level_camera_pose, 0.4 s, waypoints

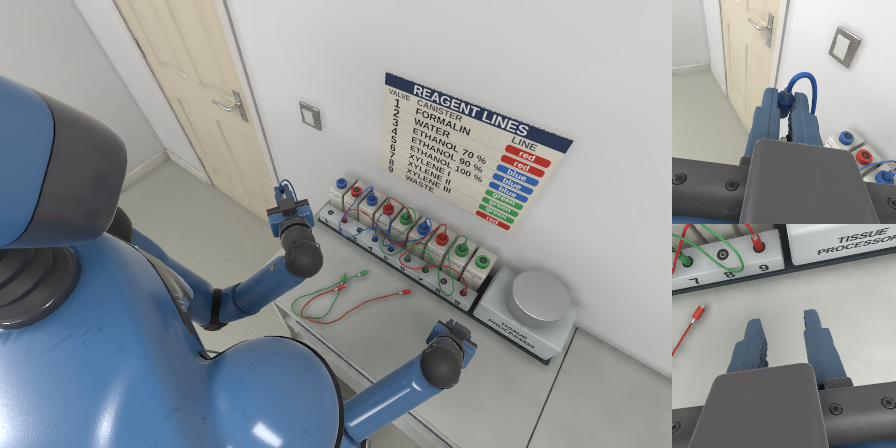R 248 859 264, 42 74 52, 78 0 -62, 34. L -170 631 538, -31 17 93, 95 3 31, 12. Base. Camera 1065, -5 82 57, 100 6 0
R562715316542574552578500438034 L458658385469517593595503531012 B500500500

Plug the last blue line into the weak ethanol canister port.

L465680402495539592600508502000
